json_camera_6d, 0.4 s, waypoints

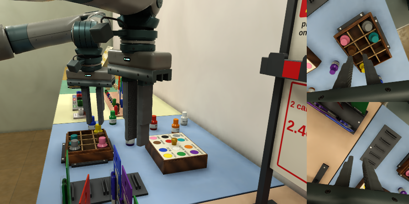R -33 68 472, -3 97 25, -69 -20 69, 26. L -182 55 745, -2 92 40, -100 -5 7, 26. Base. Camera 353, 3 -97 -25
{"right": {"position": [-0.033, 0.068, 0.472], "rotation": [-0.721, 0.155, -0.676, -0.693, -0.201, 0.693], "gripper": 0.026}, "left": {"position": [-0.182, 0.055, 0.745], "rotation": [-0.085, 0.399, -0.913, -0.996, -0.052, 0.070], "gripper": 0.026}, "base": [0.000, 0.000, 0.000]}

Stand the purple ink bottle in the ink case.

{"right": {"position": [-0.033, 0.068, 0.472], "rotation": [-0.721, 0.154, -0.676, -0.693, -0.200, 0.693], "gripper": 0.026}, "left": {"position": [-0.083, 0.058, 0.803], "rotation": [-0.195, 0.247, -0.949, -0.980, -0.074, 0.182], "gripper": 0.026}, "base": [0.000, 0.000, 0.000]}
